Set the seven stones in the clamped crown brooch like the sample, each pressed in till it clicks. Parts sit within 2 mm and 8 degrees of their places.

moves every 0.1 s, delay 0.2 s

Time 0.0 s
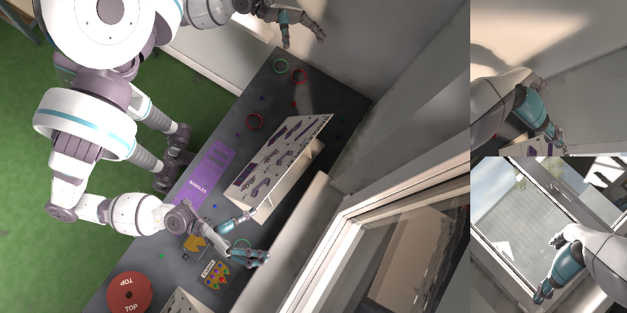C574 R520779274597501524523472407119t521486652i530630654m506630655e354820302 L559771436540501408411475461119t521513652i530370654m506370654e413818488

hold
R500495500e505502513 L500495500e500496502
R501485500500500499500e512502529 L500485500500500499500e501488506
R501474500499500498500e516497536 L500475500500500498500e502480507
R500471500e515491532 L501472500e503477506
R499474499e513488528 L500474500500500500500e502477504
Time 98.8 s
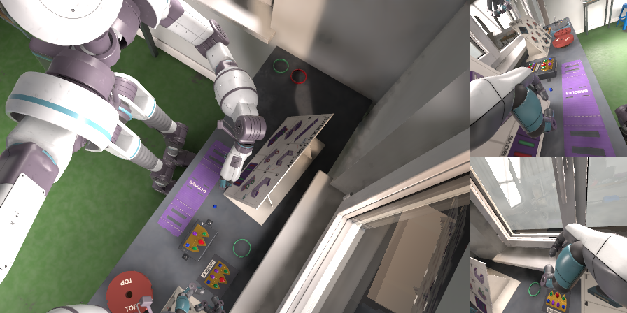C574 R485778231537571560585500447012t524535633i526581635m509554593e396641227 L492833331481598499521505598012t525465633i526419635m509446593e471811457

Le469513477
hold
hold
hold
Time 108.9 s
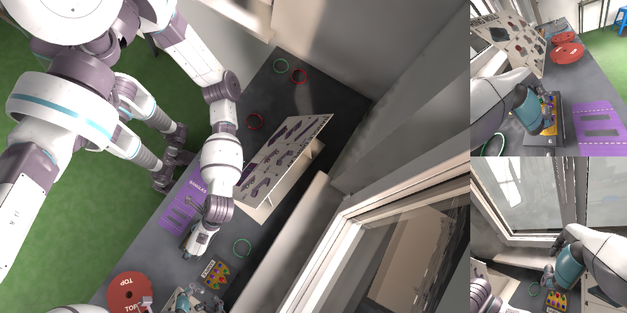C574 R485778231537571560585500448012t524535633i526581635m509554593e396641227 L463840271477597506527500596000t524457633i527431636m509445585e489801404

Lt500503501i500499500
L500503500t500506501i500497500
Lt500510502i499491500m500500502
Lt500513501i499490500m500500505
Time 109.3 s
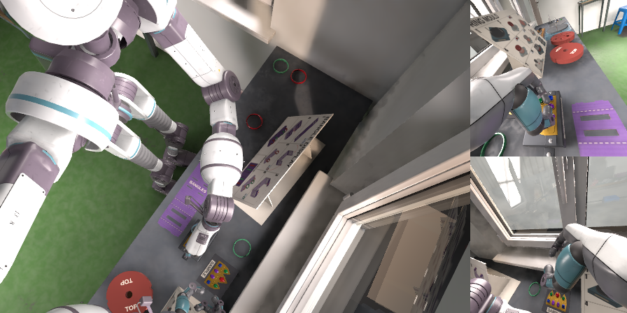C574 R485778231537571560585500448012t524535633i526581635m509554593e396641227 L463840271477597507527500596000t524458632i527429636m509445585e489801404

Lt500514502i499491500m500500506
Lt499512502i499494500m500500505
Lt499510503i499496500m500500503
Li499499500m500500502
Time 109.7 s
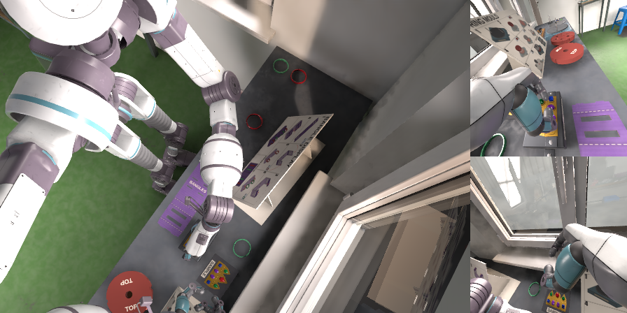C574 R484778231537571560585500448012t524535633i526581635m509554593e396641227 L462840270477597507527500596014t525467631i526419635m509445591e489801404

Li500502500
Lt498505502
Lt498503502
Lt498501502
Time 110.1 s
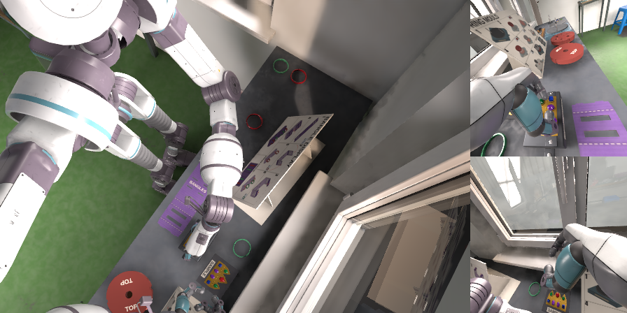C574 R485778231537571560585500448012t524535633i526581635m509554593e396641227 L462840271477597507527500596019t525471632i526419635m509445592e489801404

hold
Lt498499501
hold
Lt498499501
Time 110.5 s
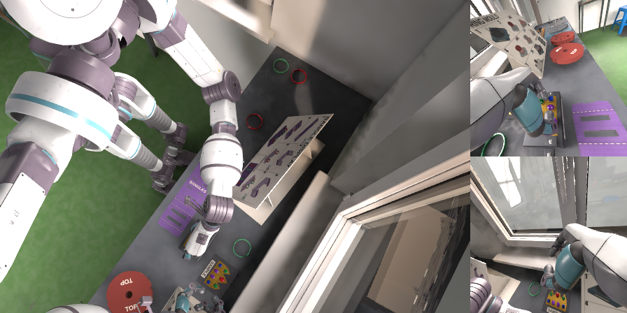C574 R485778231537571560585500448012t524535633i526581635m509554593e396641227 L462840271477597507527499596017t525470633i526419635m509445592e489801404

Lt498499501
hold
Lt497499501
Lt497499500
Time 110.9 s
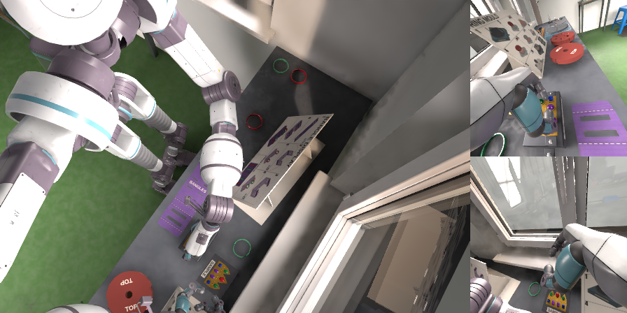C574 R485778231537571560585500448012t524535633i526581635m509554593e396641227 L462840271477597507527500596015t525467632i526419635m509445592e489801404

L501500501500499500500
L501495501499497500500
L501492502499492500500t500501501
L500491504500487499500t502499501
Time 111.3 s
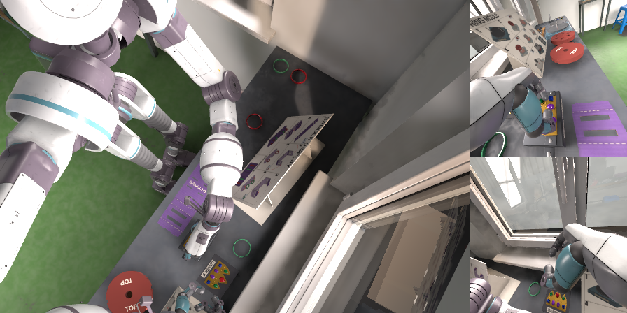C574 R485778231537571560585500448012t524535633i526581635m509554593e396641227 L463839271477597506525500597014t522466632i526419635m509445592e489801405

L501491507500484499500
L502491508500482499500t501498501
L503493511500481499500
L503494512501481499500
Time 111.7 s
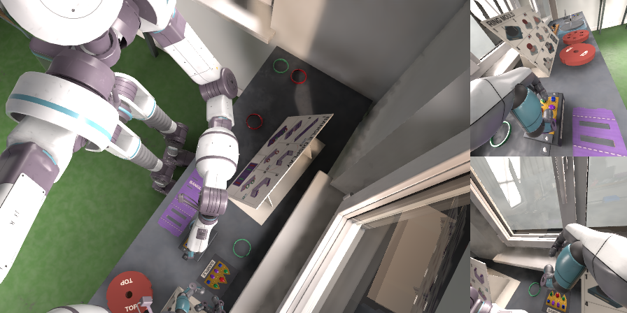C574 R485778231537571560585500448012t524535633i526581635m509554593e396641227 L463836273477597502507500600013t524466633i526419635m509445592e486804409

L503497514501481499500
L504498514501481498500
L504500516501481498500
L504501516501481498500
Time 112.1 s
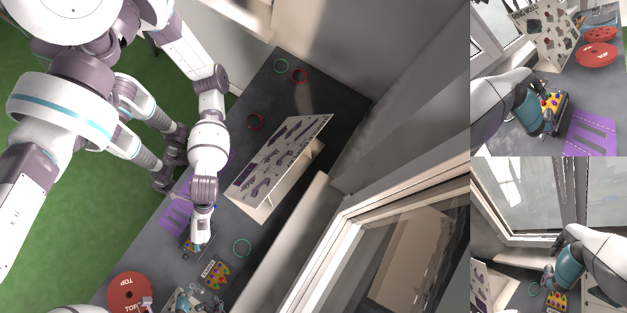C574 R485778231537571560585500448012t524535633i526581635m509554593e396641227 L465834278478597496479499598012t524464634i526419635m509445592e478809416

L505504517502481497500
L506505518502481497500
L506506519502481497500
L506507519502481496500
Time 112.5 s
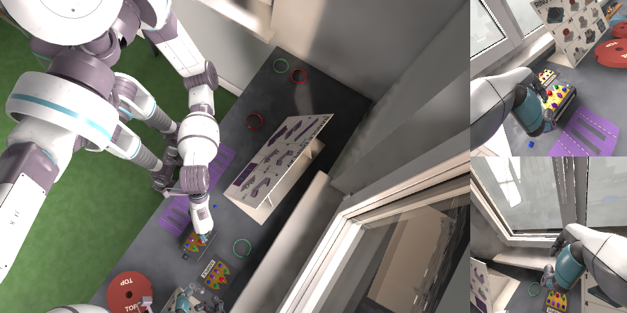C574 R485778231537571560585500448012t524535633i526581635m509554593e396641227 L468834286482598492449498586012t524464634i526419635m509445592e466815424

L506508520503482496500
L506510520504482496500e478506508
L506511520504481495500e479505506
L506511519504481495500
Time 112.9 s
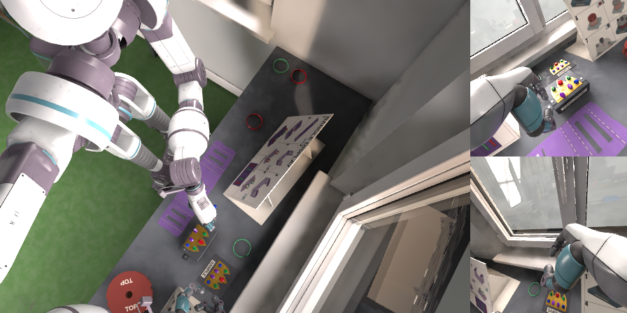C574 R485778231537571560585500448012t524535633i526581635m509554593e396641227 L471838294488599491428498569012t524464634i526419635m509445592e455818429

L506512519505482496500
L506512519505482496500
L506511517505482496500
L504510514505483496500
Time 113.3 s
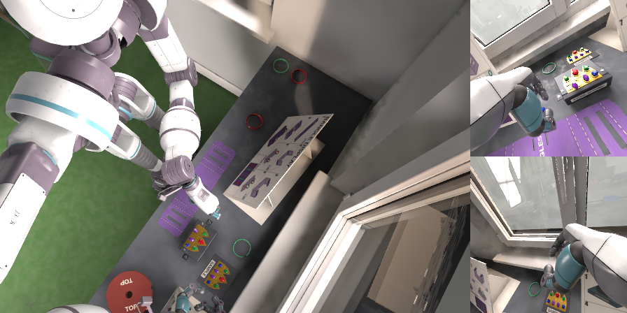C574 R485778231537571560585500448012t524535633i526581635m509554593e396641227 L474842302496600494412499547012t524464634i526419635m509445592e446820430

L503507509505485497500e487501490
L502505505504488498500
L501502502502493499500
hold
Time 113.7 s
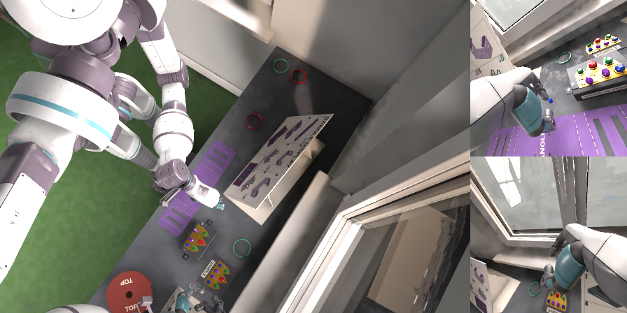C574 R485778231537571560585500448012t524535633i526581635m509554593e396641227 L476845307500600499404500527012t524464634i526419635m509445592e439821427

hold
L500500500
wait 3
L508503495500499500500
L516505492500497500500
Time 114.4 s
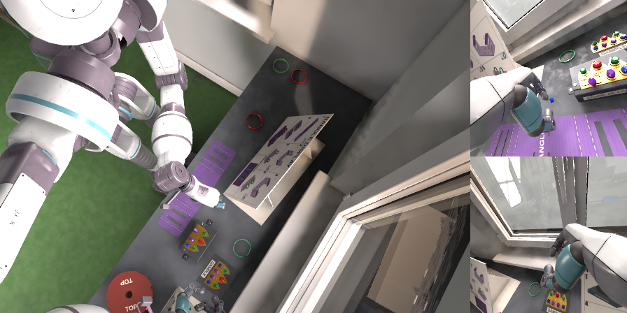C574 R485778231537571560585500448012t524535633i526581635m509554593e396641227 L476846307500600500403500525012t524464634i526419635m509445592e439821427

L520507493500495500500
L517509497500494500500
L511511499500495500500
L505512501
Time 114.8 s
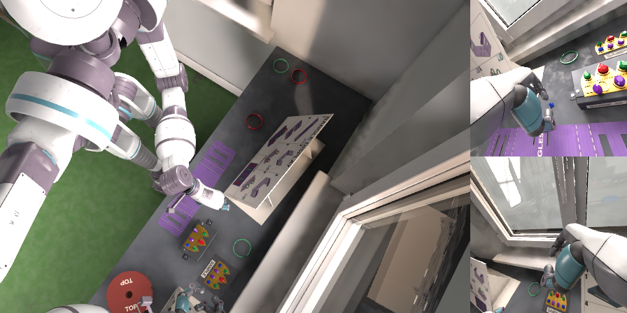C574 R485778231537571560585500447012t524535633i526581635m509554593e396641227 L482848305500600500402500520012t524464634i526419635m509445592e440820423

L501512501500499499500e502500502
L500512501
L500507500500500500500
hold
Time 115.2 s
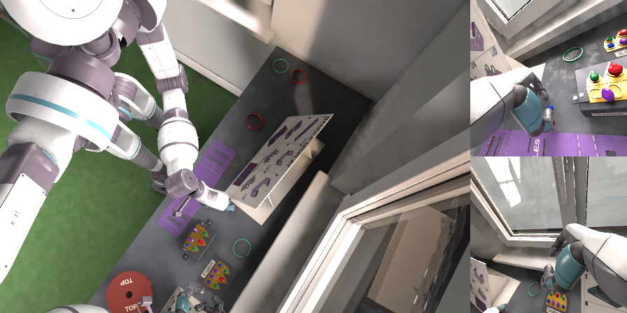C574 R485778231537571560585500448012t524535633i526581635m509554593e396641227 L484853305500600500401500516012t524464634i526419635m509445592e440820423

hold
hold
Lt501499499i500501500m500500498
Lm500500496
hold
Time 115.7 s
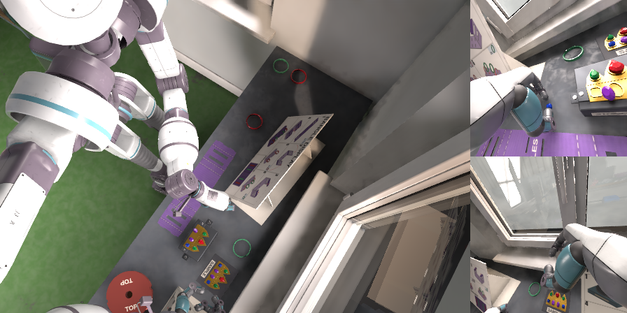C574 R485778231537571560585500448012t524535633i526581635m509554593e396641227 L485853305500600500401500516011t524464633i526420634m509445591e440820423

Lm500500496
Lm500500497
hold
L498501500t500498500i500502501m500500498
L496498499t500496499i500504500m500500496
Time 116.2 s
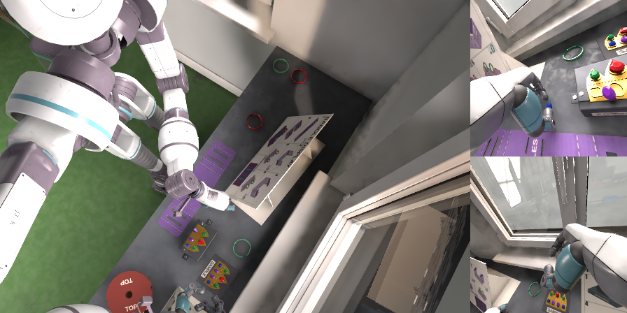C574 R485778231537571560585500448012t524535633i526581635m509554593e396641227 L485853305500600500401500516011t524463632i526420634m509445587e440820423

L495496499
Lt500496499i501504499m500500496
Li500503499m500500497
Lt500502502i500499502m500500511
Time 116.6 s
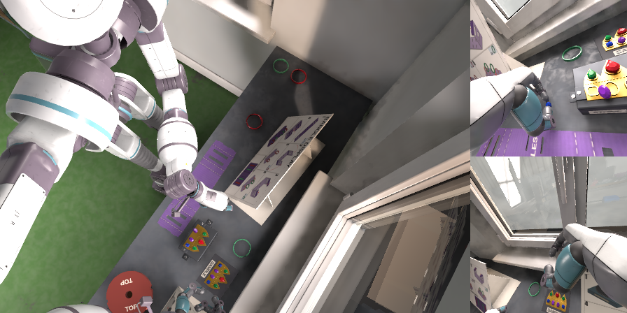C574 R485778231537571560585500448012t524535633i526581635m509554593e396641227 L483852305500600500401500516005t525460631i527424634m509445582e439820422

Lt500500502i500502502
Lt499497502i500503502
Li500505500
Lt500495500i501505500
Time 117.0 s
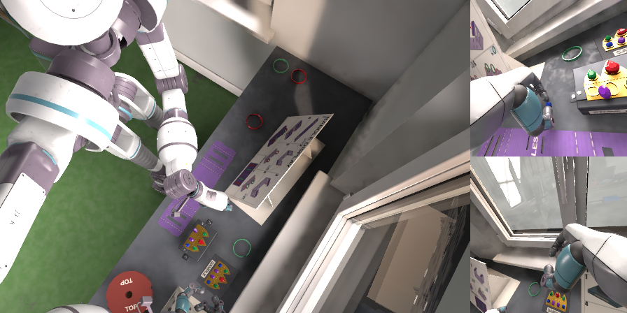C574 R485778231537571560585500448012t524535633i526581635m509554593e396641227 L483852305500600500401500516003t524459633i527426635m509446593e439820422

Lt500499500i500505500
L500496500t500504499i499495499
R500500500 L500490500t500506499i499492499
L500488499500503500500
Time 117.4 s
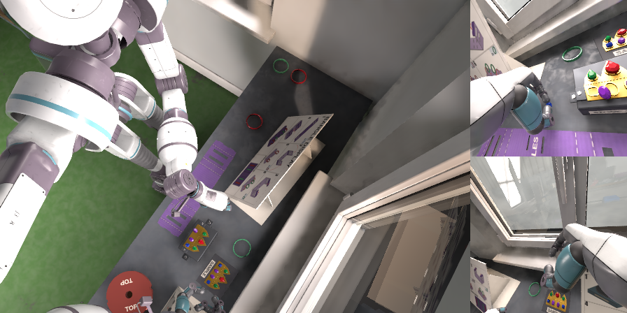C574 R485778231537571560585500448012t524535633i526581635m509554593e396641227 L483852305500600500401500516000t524457634i527429636m509445593e439820422

L500491499500507499500t500502500i499497500
L499493499499510499500
L499493499499513499500i500501500
L498493497498515499500
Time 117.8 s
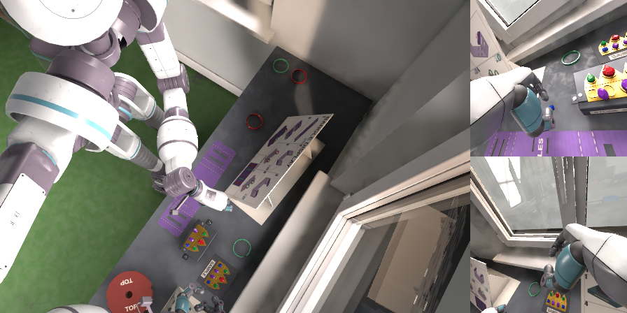C574 R485778231537571560585500448012t524535633i526581635m509554593e396641227 L483847304501600500403501524008t524462633i526422635m509445593e442820424

L497492495498517500500e522498515
L497492495498518500500
L498491493497519500500
L497492492497519500500
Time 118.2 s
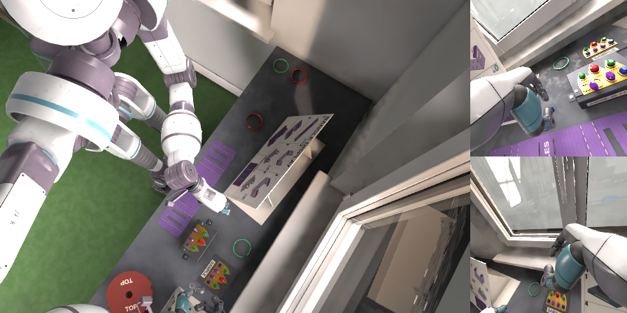C574 R485778231537571560585500448012t524535633i526581635m509554593e396641227 L482844303502600497412503547007t524462633i526422635m509445593e450819430

L496492491497519501500
L496493491497519501500
L496493490497519501500e527492507
L496493489497519501500e529491505
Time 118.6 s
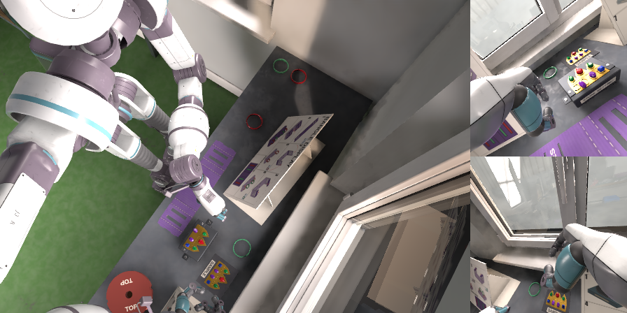C574 R485778231537571560585500448012t524535633i526581635m509554593e396641227 L480841299501600493428506569007t524461633i526422635m509445593e459817434

L495493487497518501500e529491502
L495495487497518501500
L496495487498519500500
L495494487498519500500
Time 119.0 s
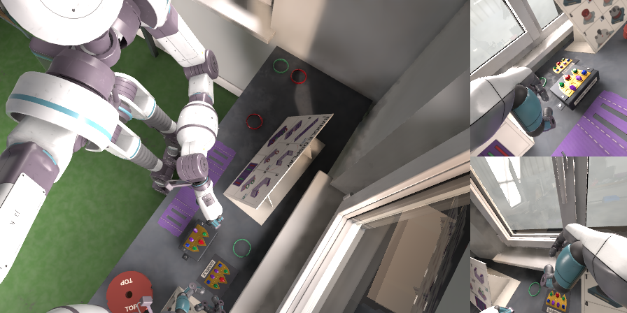C574 R485778231537571560585500448012t524535633i526581635m509554593e396641227 L478838294500600490446508584007t524462633i526422635m509445593e468815435

L495494486498519500500
L495495485497519500500
L495495484497519500500
L495496484498519500500
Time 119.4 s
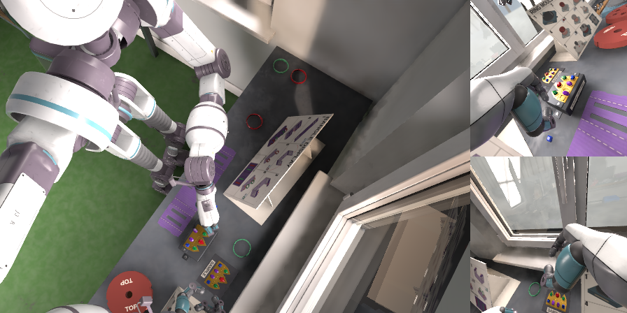C574 R485778231537571560585500448012t524535633i526581635m509554593e397641227 L476836289499599488471511595007t524462633i526422635m509445593e479810433

L495496484498519500500
L495497483497518500500
L495498483497518499500
L494499483497519499500e528479483
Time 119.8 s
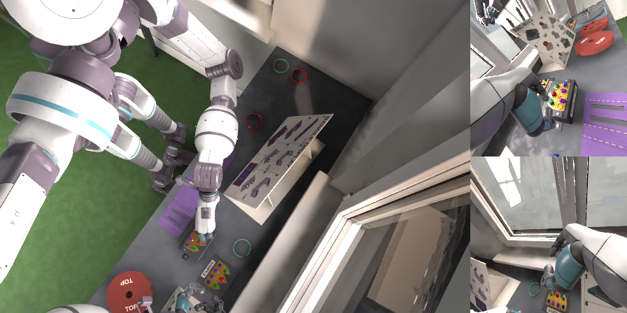C574 R485778231537571560585500448012t524535633i526581635m509554593e396641227 L474834282497599486499514599007t524461633i526422635m509445593e491804428

L495500483497519499500
L496501483497518499500
L497502485497517500500
L498501489497515500500
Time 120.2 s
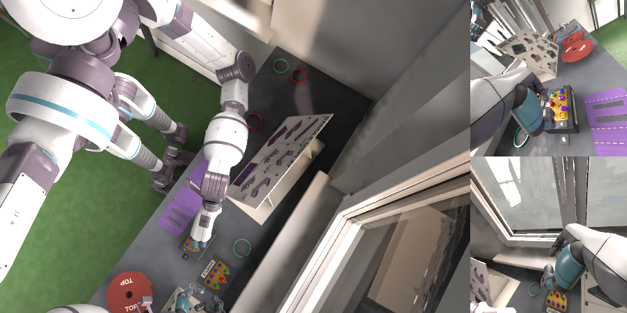C574 R485778231537571560585500448012t524535633i526581635m509554593e396641227 L471834274496598482529518594007t524461633i526422635m509445593e504794419

L499501494498512501500
L499501497499508501500
hold
hold
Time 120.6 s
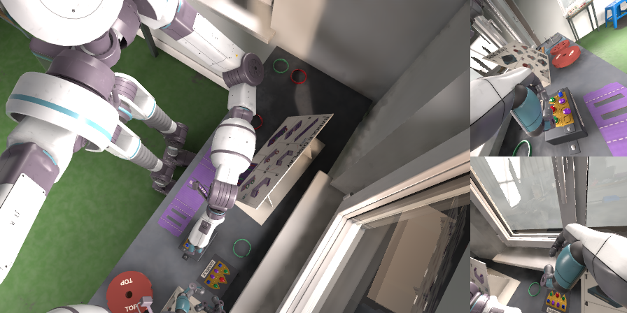C574 R485778231537571560585500448012t524535633i526581635m509554593e396641227 L470835271492598481545521587007t524461633i526422635m509445593e509789414

hold
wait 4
L497501506499500501500
L493502512
L490504517499501502500
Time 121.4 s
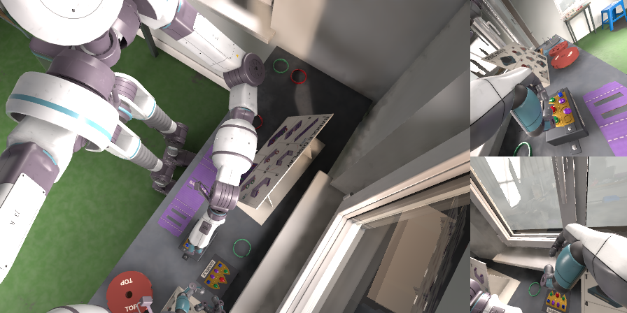C574 R485778231537571560585500448012t524535633i526581635m509554593e396641227 L470835271492598480545521586007t524461633i526422635m509445593e509789415

L489504517499501502500
L492508514499501502500
L495511508
L499511503
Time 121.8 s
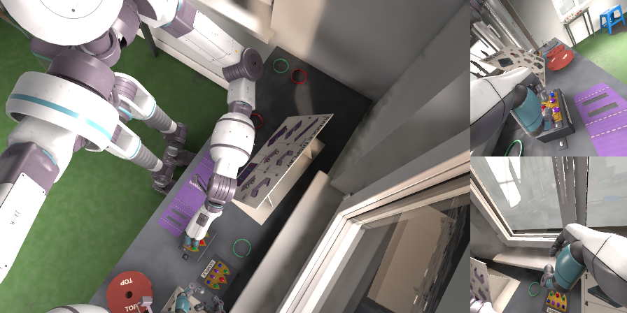C574 R485778231537571560585500448012t524535633i526581635m509554593e396641227 L465837278489597479546524586007t524461633i526422635m509445593e508791422

L500509500
hold
hold
L500500501
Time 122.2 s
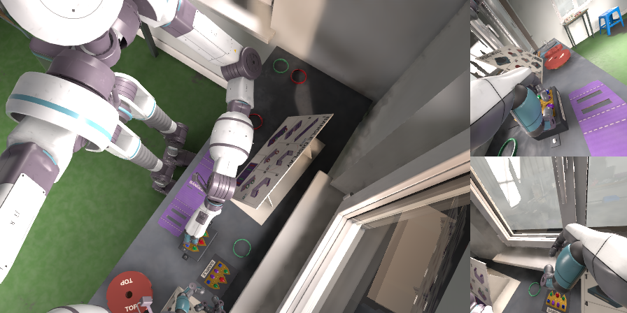C574 R485778231537571560585500448012t524535633i526581635m509554593e396641227 L465841278488597479546524585007t524461633i526422635m509445593e507792423

hold
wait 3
L499500500t500497500i500503500
Lt500495500i500505500
hold
